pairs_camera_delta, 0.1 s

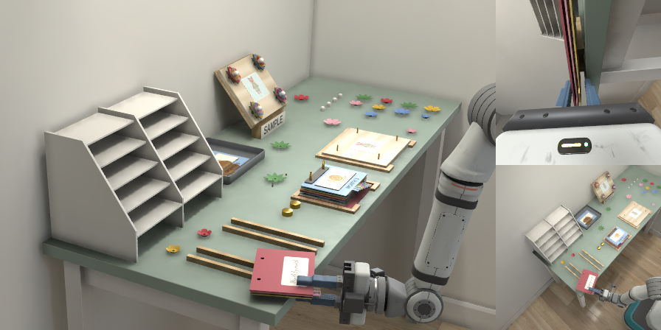R 103 233 1523, -99 -8 8, -4 92 39, 24. Base. Camera 823, 3 -92 -39

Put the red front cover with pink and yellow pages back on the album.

position x=+0 y=-1 z=+0 grip=-24 | base forward=+0 left=+0 turn_left=+0.0
